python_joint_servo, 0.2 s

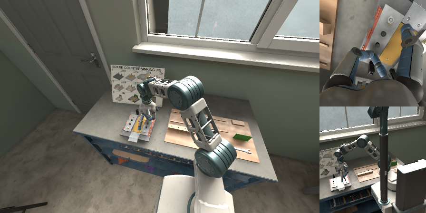R joints -6 -47 38 87 -3 58 -14, 476 371 60, -5 -2 -100, 35 94 -4, 0, tips 0 -8 155, 100 0 155, 0 6 155, -99 0 155. Torso joints 578. Base. Camera 17 182 728, 65 16 -74, 24 -97 0
arm.servo_j([-0.105, -0.827, 0.662, 1.512, -0.045, 1.013, -0.244])
arm.gripper.move(0.000)
arm.move_thumb(0.000, -0.008, 0.155)
arm.move_index(0.100, 0.000, 0.155)
arm.move_middle(0.000, 0.006, 0.155)
arm.move_ring(-0.099, 0.000, 0.155)
torso.move(0.578)
base.move(0.000, 0.000, 0.000)

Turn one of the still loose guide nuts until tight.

arm.servo_j([-0.106, -0.825, 0.663, 1.510, -0.045, 1.015, -0.237])
arm.gripper.move(0.002)
arm.move_thumb(0.000, -0.015, 0.157)
arm.move_index(0.118, 0.000, 0.143)
arm.move_middle(0.000, 0.015, 0.157)
arm.move_ring(-0.119, 0.000, 0.142)
